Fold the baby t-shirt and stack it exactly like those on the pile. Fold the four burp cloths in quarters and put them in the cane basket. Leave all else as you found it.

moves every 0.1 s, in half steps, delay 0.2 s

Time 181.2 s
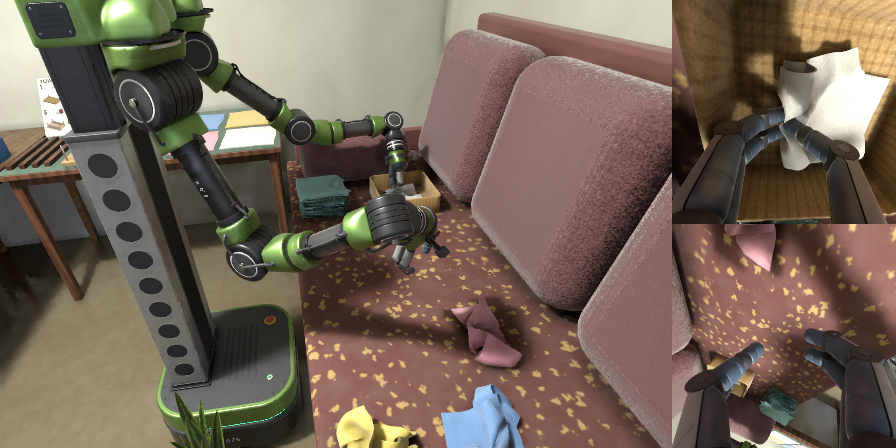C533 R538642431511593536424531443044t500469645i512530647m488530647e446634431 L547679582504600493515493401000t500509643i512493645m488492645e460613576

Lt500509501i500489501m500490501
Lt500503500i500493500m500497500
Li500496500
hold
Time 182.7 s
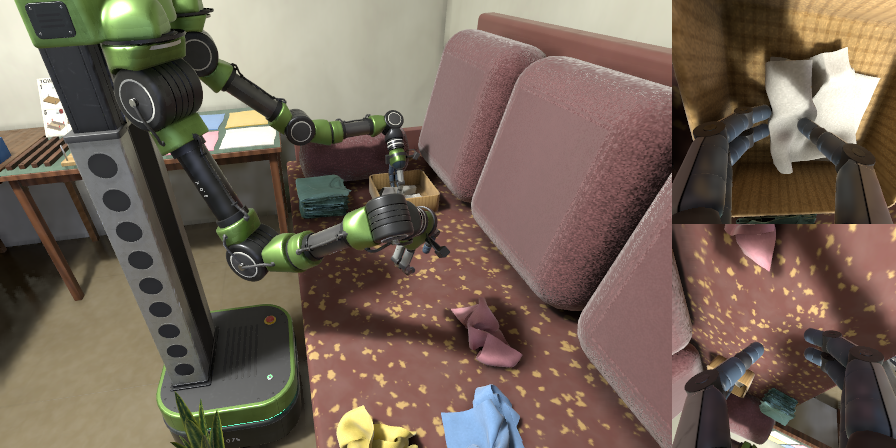C533 R538642431511593536424531443044t500469645i512530647m488530647e446634431 L547678581504600494515494401029t500523645i512478647m488478647e460613576

L494476511511500500500
L495470513510500498500
L494466516507500497500
L495464518507500497500
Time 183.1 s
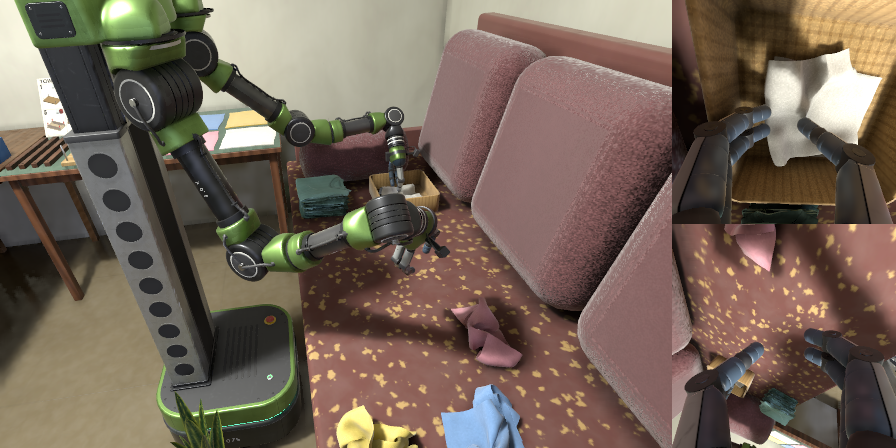C533 R538642431511593536424531443044t500469645i512530647m488530647e446634431 L547674583504600500515499401029t500523645i512478647m488478647e459615575

L496458511507500490500
L496448495504500480500
L494438483501500473500
L493432475499500468500
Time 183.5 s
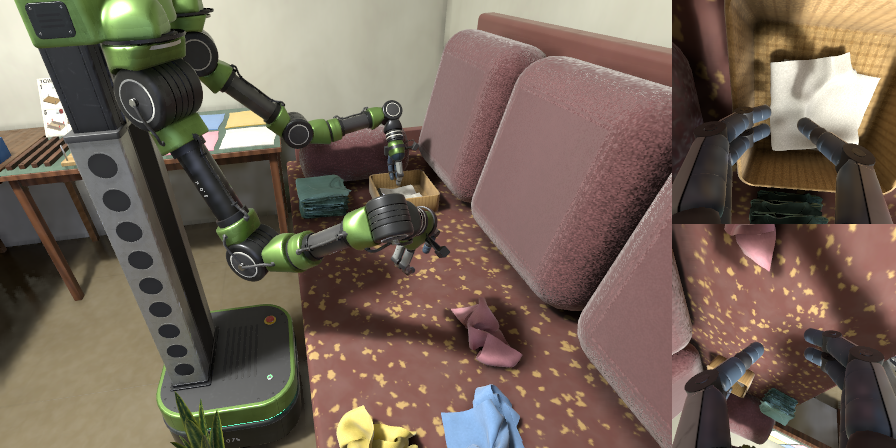C533 R538642431511593536424531443044t500469645i512530647m488530647e446634431 L546668585507600504515503401029t500523645i512478647m488478647e456617574

L493432466500502467500
L494434452502502466500
L496436438504500465500
L495438430504500465500
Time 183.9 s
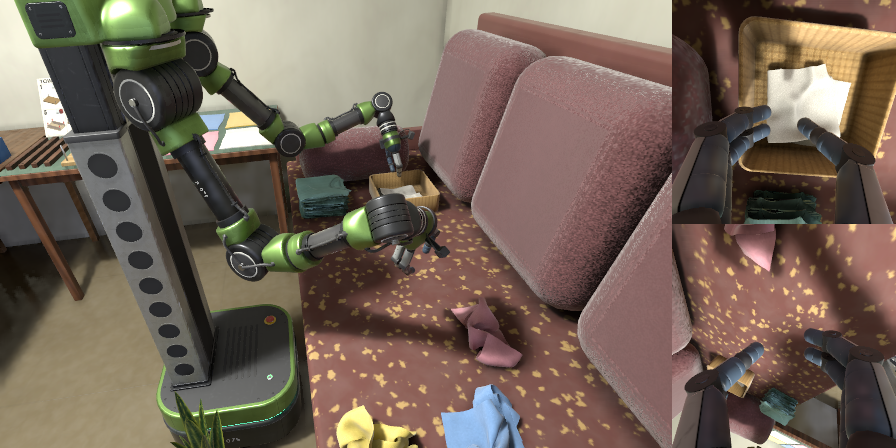C533 R538642431511593536424531443044t500469645i512530647m488530647e446634431 L546658581524597504515500401029t500523645i512478647m488478647e448624571

L496438427504500465500
L496438427506500464500
L497450440505500472500
L496468462503500481500
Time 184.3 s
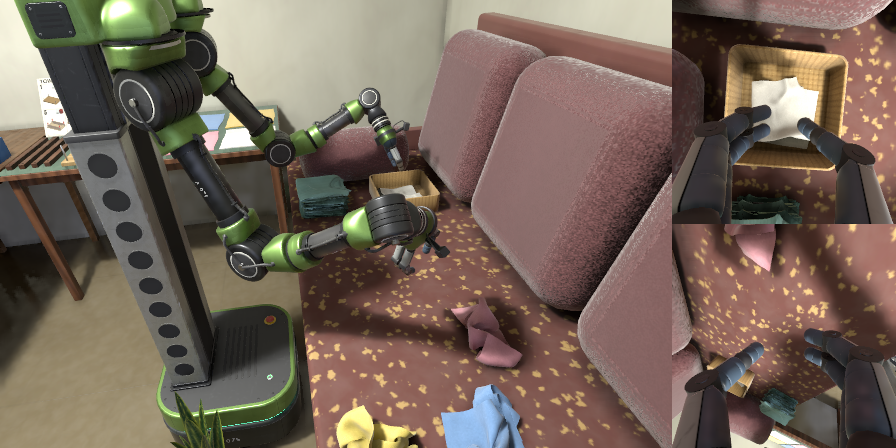C533 R538642431511593536424531443044t500469645i512530647m488530647e447634431 L546648570543590507515500401029t500523645i512478647m488478647e441630565

hold
L498494495
hold
hold
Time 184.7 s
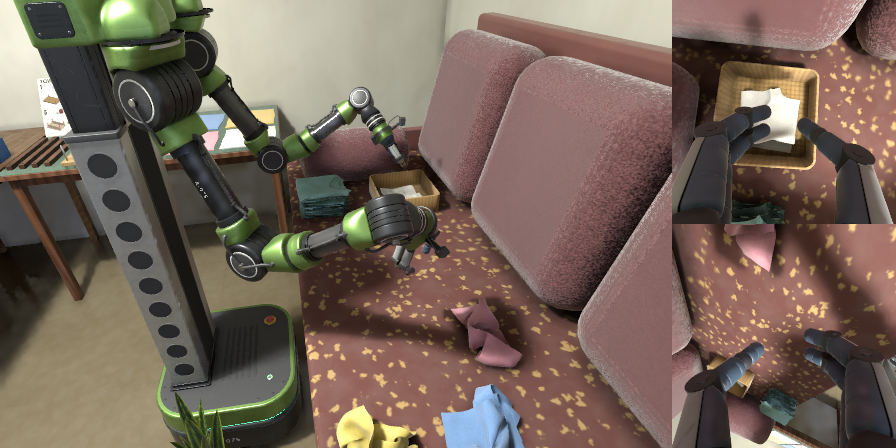C533 R538642431511593536424531443044t500469645i512530647m488530647e447634431 L546642564552585508515500401029t500523645i512478647m488478647e438632563

R498498501 L520520511491496504500t500497500i500504500m500504500
L545540521484492507500t500496500i500505500m500505500
L564558530475488509500t500496500i500505500m500505500
L570564534474486510500t500496500i500505500m500505500
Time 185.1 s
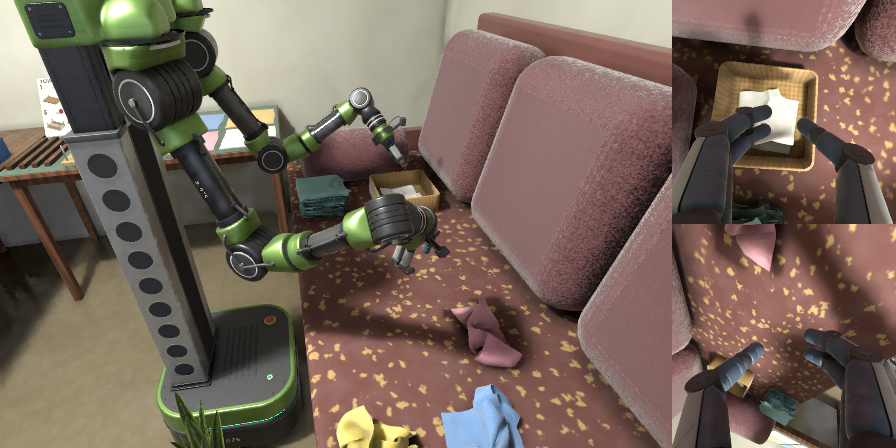C533 R538642431511593536424531443044t500469645i512530647m488530647e447634431 L549645565550586506517497401024t500521645i512480647m488480647e440631563

L570564534472486511500t500496500i500505500m500505500
L567564531474486510500t500496500i500505500m500505500
L553564524481490506500t500496500i500505500m500505500
L537564514t500496500i500505500m500505500
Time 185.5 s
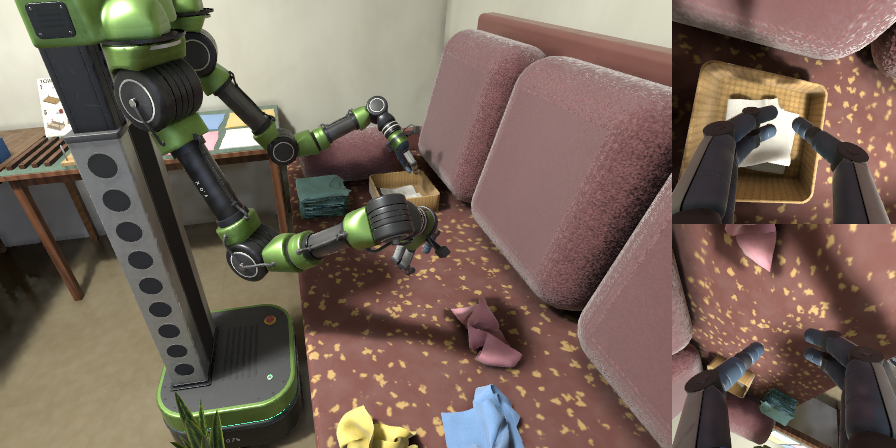C533 R538642431511593536424531443044t500469645i512530647m488530647e447634431 L561656570545589496525484404013t500516645i512486647m488486647e449624568

L524564509t500496500i500505500m500505500
L518564505t500496500i500506500m500505500
L518566505t500496500i500506500m500505500
L517562503t500496501m500504500
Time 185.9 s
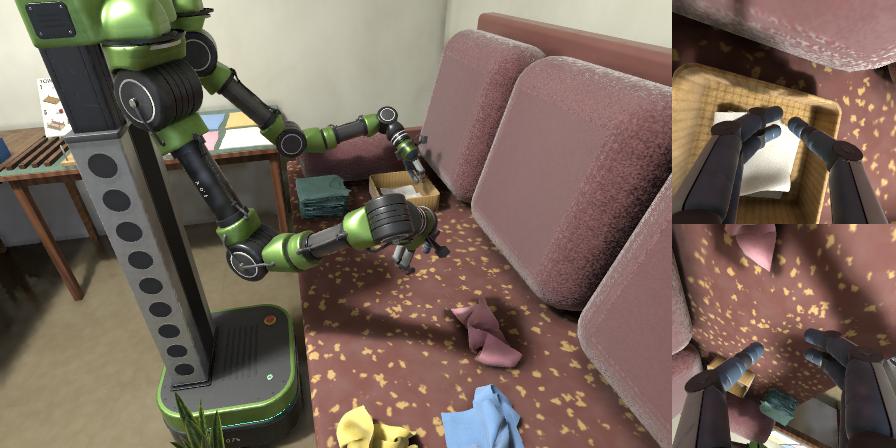C533 R538642431511593536424531443044t500469645i512530647m488530647e447634431 L566665572543590493527480406004t500512645i512491647m488491647e453621570

L512552503t500496501
L504540500t500499499
L500528500t500493496i500505497m500506497
L498524501t500487493i500511495m500511495
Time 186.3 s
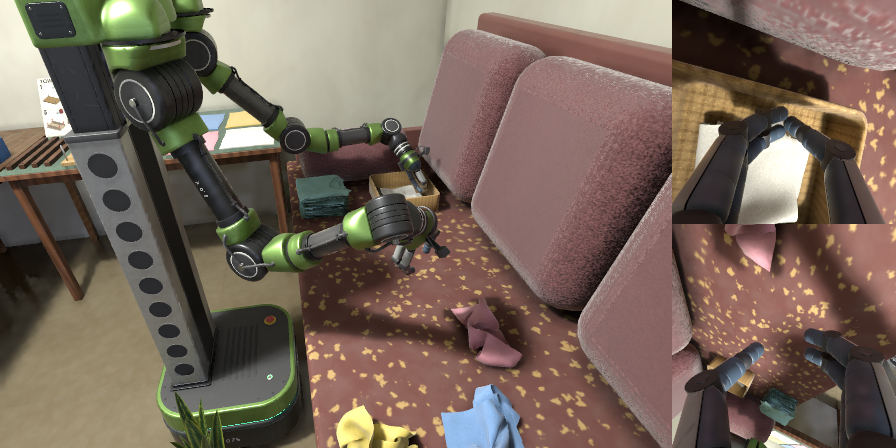C533 R538642431511593536424531443044t500469645i512530647m488530647e447634431 L569676572543590493527480406000t500508646i512496647m488495647e456618571

L498524501t500477487i500518490m500518490
L497524499t500484491i500515493m500514493
L498516495t500480487i500519490m500518490
L498508486t500481488
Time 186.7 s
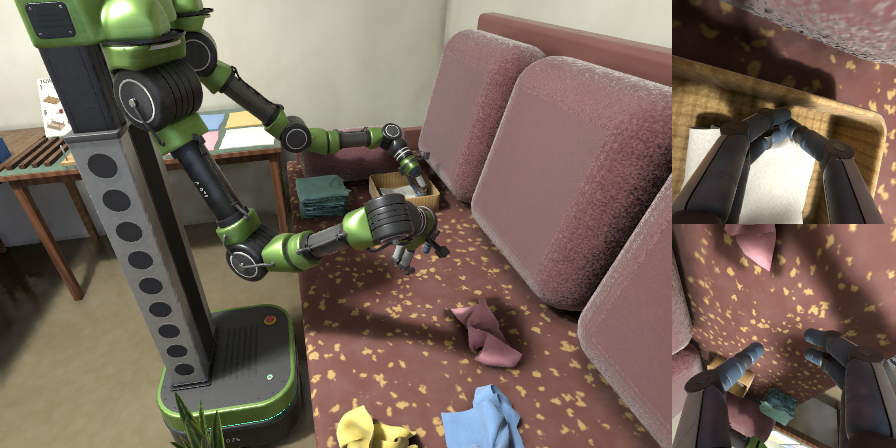C533 R538642431511593536424531443044t500469645i512530647m488530647e447634431 L569679572544590493527480406000t500503643i512499645m488499645e457617571

L498502481
L498500477m500517491
L498500477
L498500477
